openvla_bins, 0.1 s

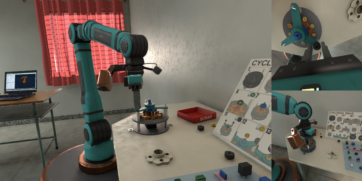R 7 58 673, 6 98 17, -8 17 -98, 31. Camera 282, -6 -98 -17

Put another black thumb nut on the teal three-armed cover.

128 126 128 128 128 128 89
